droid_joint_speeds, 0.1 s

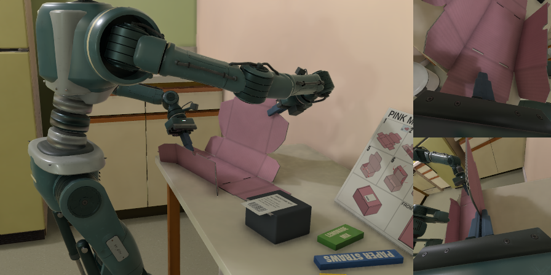R joints 71 28 -71 45 128 -84 -76, 579 -127 981, -16 82 -56, 97 4 -23, 2. L joints 35 48 -60 90 95 -54 -54, 431 147 805, 2 -67 -74, -96 -22 17, 0. Torso joints 442. Base. Camera -373 -1259 1320, 51 82 -28, 85 -53 1

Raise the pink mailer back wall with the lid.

[0.03, -0.15, -0.01, -0.28, 0.00, -0.10, -0.09, 1.00, -0.04, -0.08, 0.02, -0.22, 0.10, -0.02, -0.21, 0.99, 0.000, 0.000, 0.000, 0.00]
